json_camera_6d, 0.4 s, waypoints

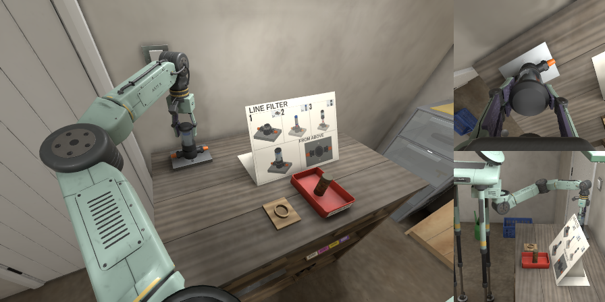R -164 -79 668, 0 78 63, 99 9 -10, 54. Base. Head -21 39. Camera 509, 0 -78 -63
{"arm": {"position": [-0.164, -0.079, 0.668], "rotation": [0.132, -0.623, 0.771, 0.991, 0.087, -0.100], "gripper": 0.054}, "base": [0.000, 0.000, 0.000], "head": [-0.367, 0.681]}

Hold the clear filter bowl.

{"arm": {"position": [-0.164, -0.079, 0.669], "rotation": [0.872, -0.304, 0.384, 0.490, 0.543, -0.682], "gripper": 0.045}, "base": [0.000, 0.000, 0.000], "head": [-0.365, 0.681]}
